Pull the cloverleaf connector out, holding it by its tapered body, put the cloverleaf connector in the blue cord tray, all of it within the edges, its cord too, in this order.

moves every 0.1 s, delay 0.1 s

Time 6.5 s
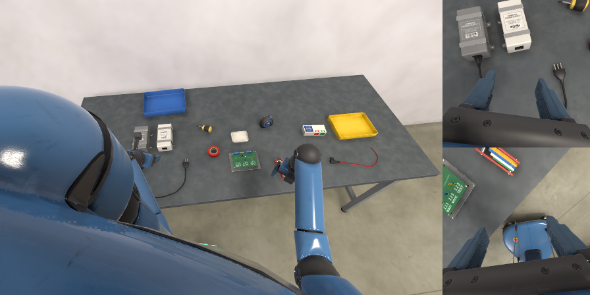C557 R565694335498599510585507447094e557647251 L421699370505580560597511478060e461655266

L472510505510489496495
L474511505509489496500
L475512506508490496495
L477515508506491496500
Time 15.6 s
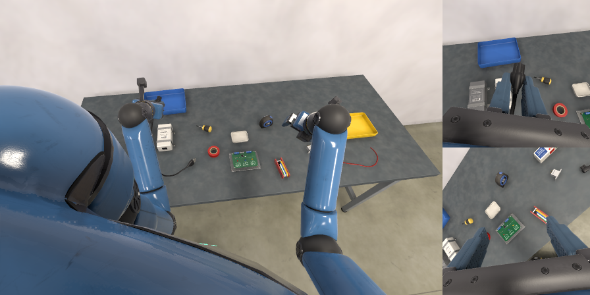C557 R568644361503584554585526455094e558640264 L442643396504559581598515484022e456654283

R500494502501500499500 L528452510504505503500
R500497500 L528452509504505502500
R500499500501500500500 L527452509504506502500
L527452509504506503500
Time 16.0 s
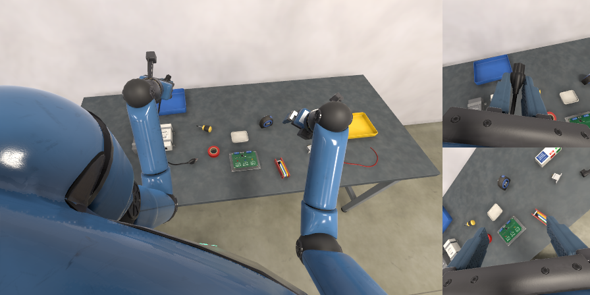C557 R568641361504583555586525455094e558639264 L454622400508554584595521478022e456651296

L527452509504506503500
L526454510504506502500
L524457512504506502500
L518463515502507502500
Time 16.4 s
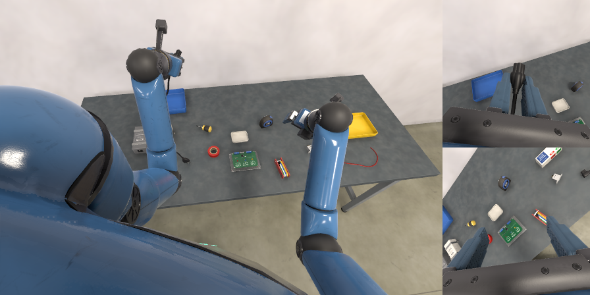C557 R568641361504583555586526455094e558639264 L466601405514549586592526471022e458643313

L511469518501508501500
L503478522501509500500
L496486526500511500500
L489491529499512500500
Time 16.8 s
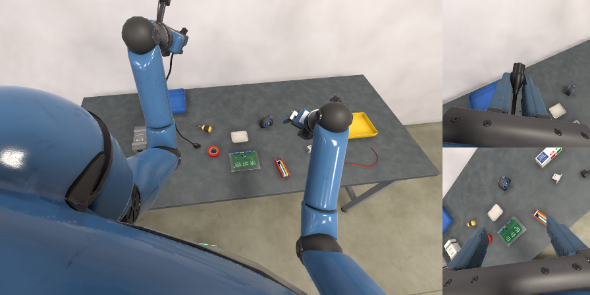C557 R568641361504583555586526455094e558639264 L470590414524548584587528459022e458634327

L486495531499512499500
L485497532499512499500
L484498532498512499500
L484498532498513499500
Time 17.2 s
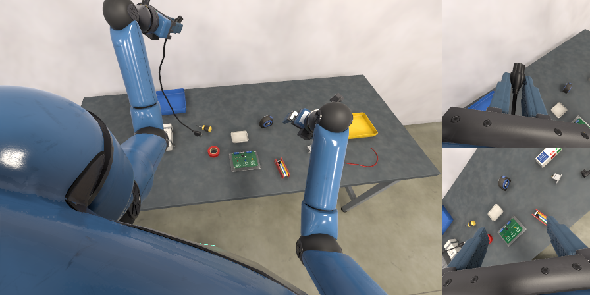C557 R568641361504583555586526455094e559639264 L465588428540550577578526443022e450625336

L484498532498513499500
L484499531498512499500
L484499530498511499500
L485498528499511499500
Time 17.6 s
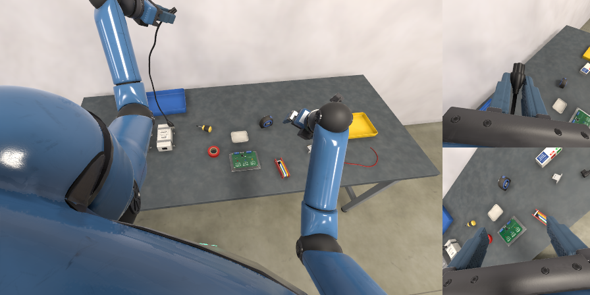C557 R568641361504583555586526455094e558639264 L458587442555552566566522428022e441611344

L487498525499509500500
L490499519499507500500
L492499513499505500500
L495500508
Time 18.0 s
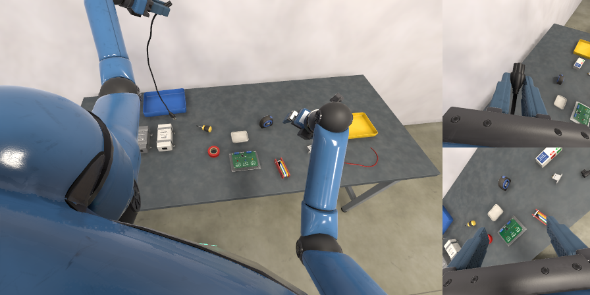C557 R568641361504583555586526455094e558639264 L453587452563552557555520419022e436595351

L498499504500501500500
hold
hold
hold
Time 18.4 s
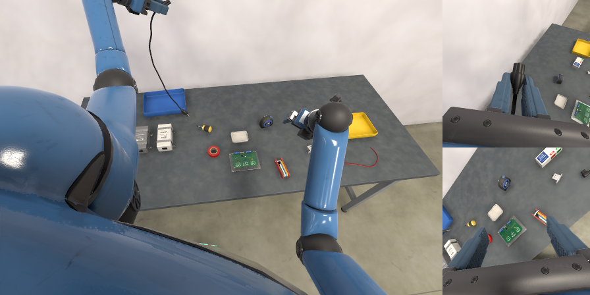C557 R568641361504583555586526455094e558639264 L452586454565552556554520418022e435590352

hold
hold
R500499499 L500500500
hold
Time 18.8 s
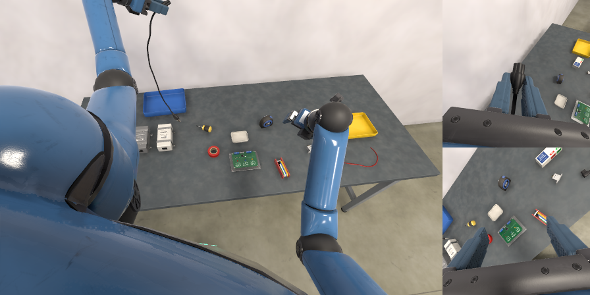C557 R568641361504583555586526455094e558639264 L452586454564552556554520418022e435590352

L500500500
hold
hold
hold
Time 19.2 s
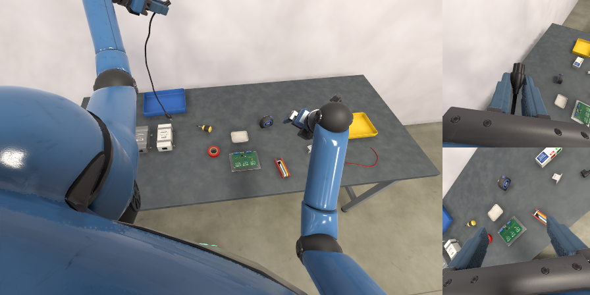C557 R568641361504583555586526455094e558639264 L452587454564552556554520418022e435590352

hold
hold
hold
hold
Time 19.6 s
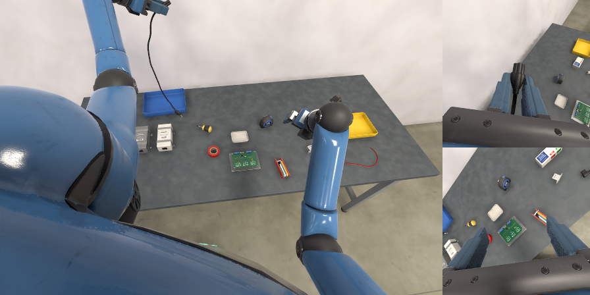C557 R568641361504583555586526455094e558639264 L452587454564552556554520418022e435590352

B500501499
B502508497
B505519493
B509531488
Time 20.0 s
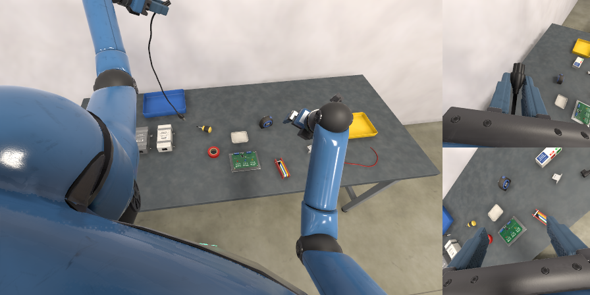C557 R568641362503583556586526455094e558639265 L452586455564552556554521418022e434590353

R496501504 B512540484
B514548481
B515553479
B515555478
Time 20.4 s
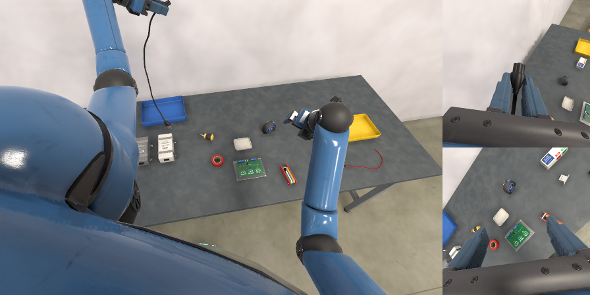C557 R568641361504583555586526455094e560639263 L452587454564552556554520418022e436590350

B515553478
B515550479
L502497497500500501500 B513544482
B510536486
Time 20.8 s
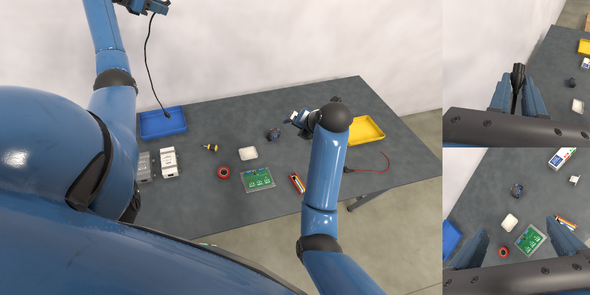C557 R569641361504583555586526455094e561639263 L452587454565553555554520418022e436590350

B507526490
B504514494
hold
hold
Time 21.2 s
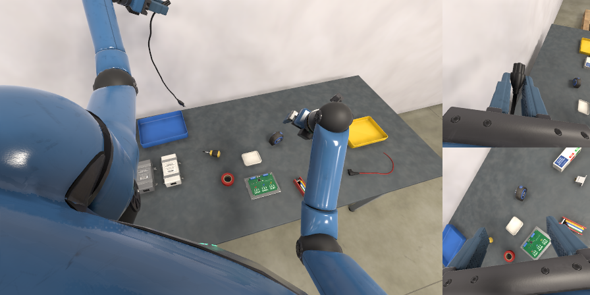C557 R569642360504583555586525455094e560639262 L452588454564553555554520418022e436590351

hold
hold
hold
hold
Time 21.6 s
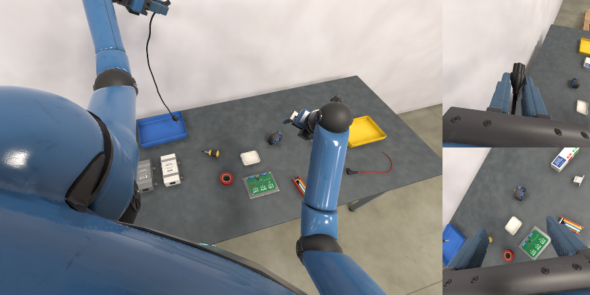C557 R568641361504583556586526455094e557639265 L452586454564553556554521418022e434590354

hold
hold
hold
hold
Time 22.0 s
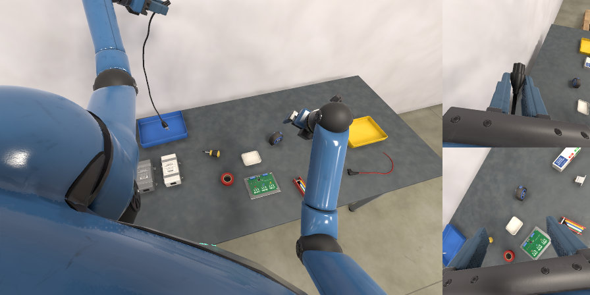C557 R569641361504583555586526455094e559639264 L452587454564553555554520418022e435590352

hold
hold
hold
hold
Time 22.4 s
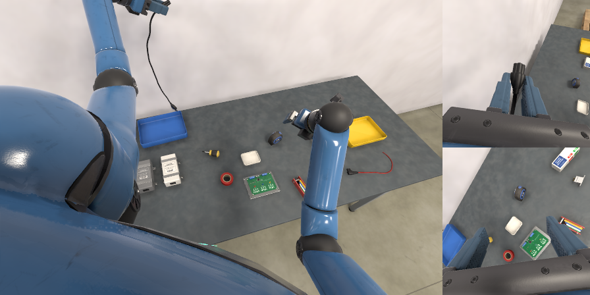C557 R568641361504583555586526455094e558639264 L452586454564553556554520418022e435590353

hold
hold
hold
hold
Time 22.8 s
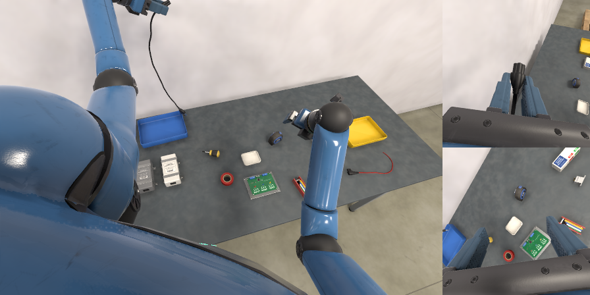C557 R568641361504583555586526455094e558639264 L452587454564553555554520418022e435590352

hold
hold
hold
hold
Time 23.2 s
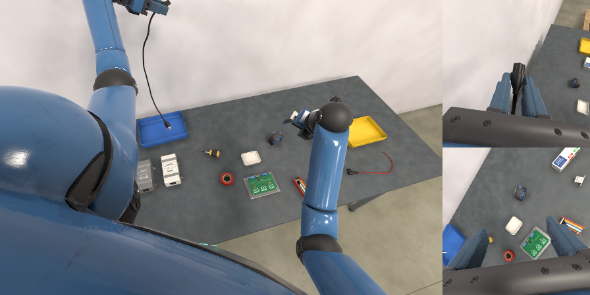C557 R568641361504583555586526455094e558639264 L452587454564553555554520418022e435590352

hold
hold
hold
hold
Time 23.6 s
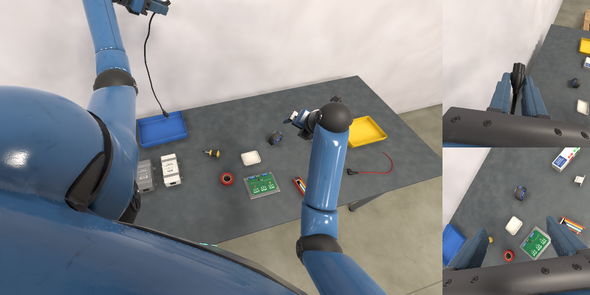C557 R568641361504583555586526455094e558639264 L452587454564553555554520418022e435590352

hold
hold
hold
hold
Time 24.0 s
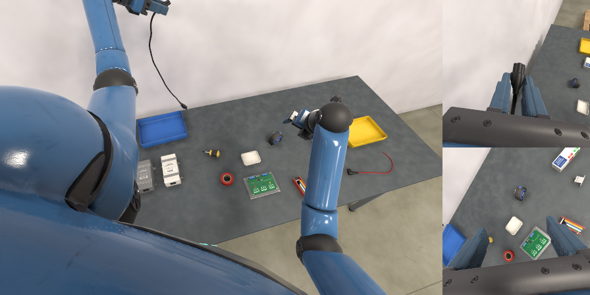C557 R568641361504583555586526455094e558639264 L452587454564553555554520418022e435590352

hold
hold
hold
hold
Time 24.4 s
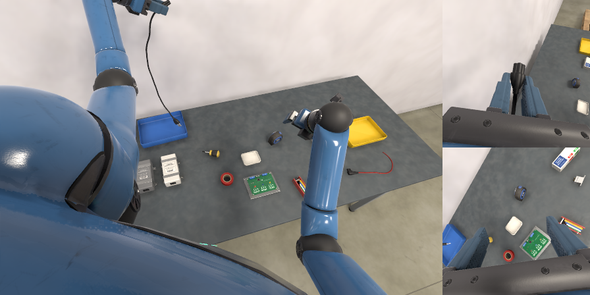C557 R568641361504583555586526455094e558639264 L452587454564553555554520418022e435590352

hold
hold
hold
hold
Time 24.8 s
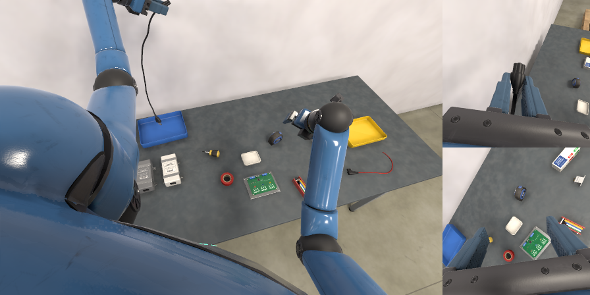C557 R568641361504583555586526455094e558639264 L452587454564553555554520418022e435590352

hold
hold
hold
hold
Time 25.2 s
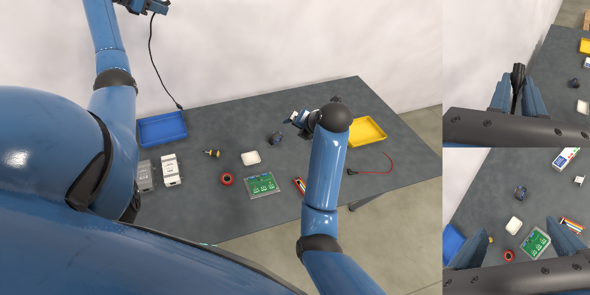C557 R568641361504583555586526455094e558639264 L452587454564553555554520418022e435590352

hold
hold
hold
hold
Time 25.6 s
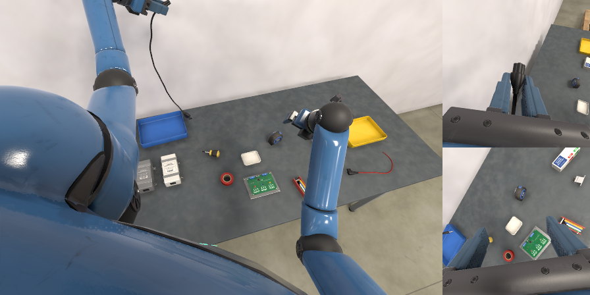C557 R568641361504583555586526455094e558639264 L452587454564553555554520418022e435590352

hold
hold
hold
hold
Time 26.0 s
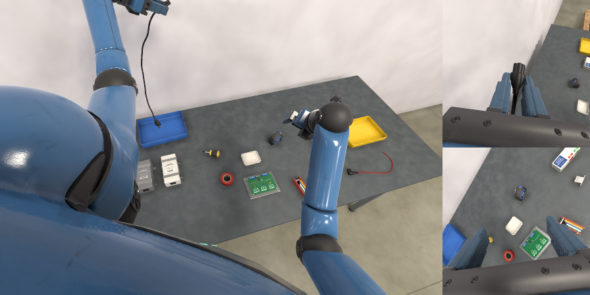C557 R568641361504583555586526455094e558639264 L452587454564553555554520418022e435590352

hold
hold
hold
hold
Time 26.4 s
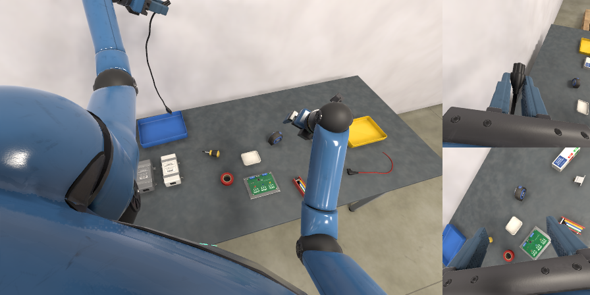C557 R568641361504583555586526455094e558639264 L452587454564553555554520418022e435590352

hold
hold
hold
hold
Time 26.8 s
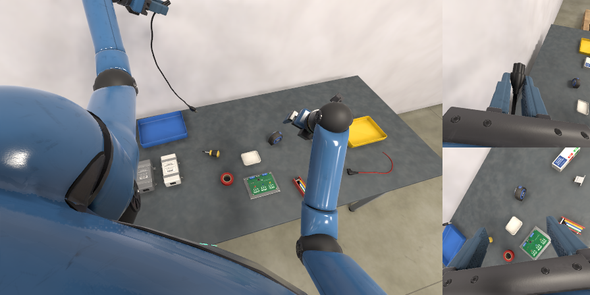C557 R568641361504583555586526455094e558639264 L452587454564553555554520418022e435590352

hold
hold
hold
hold
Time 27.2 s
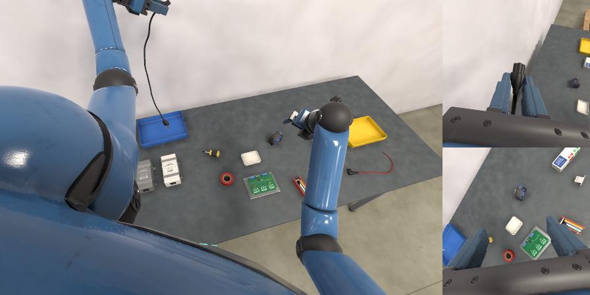C557 R568641361504583555586526455094e558639264 L452587454564553555554520418022e435590352

hold
hold
hold
hold
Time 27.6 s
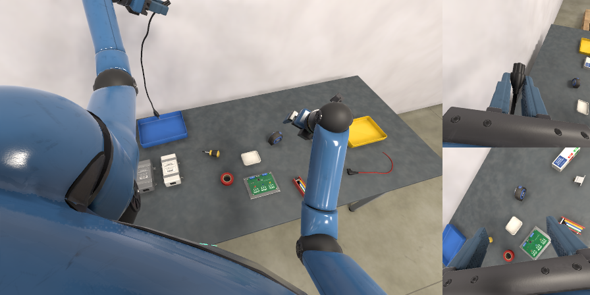C557 R568641361504583555586526455094e558639264 L452587454564553555554520418022e435590352

hold
hold
hold
hold
